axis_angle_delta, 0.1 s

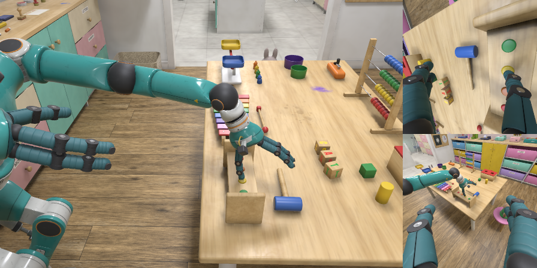R 494 -248 444, 69 59 -42, 65 -76 1, 126, tips 0 -75 146, 12 74 147, -12 74 147. L 826 45 125, 49 -12 -86, -84 18 -51, 126, tips 0 73 146, 12 -74 147, -12 -74 147. Camera 683 -611 693, -3 82 -57, 100 3 -2

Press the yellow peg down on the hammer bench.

right position: 0.1 0.0 0.0
left position: 0.1 0.0 0.6; rotation: -0.44 -0.85 0.27 0.7; thumb: 0.0 0.4 -0.2
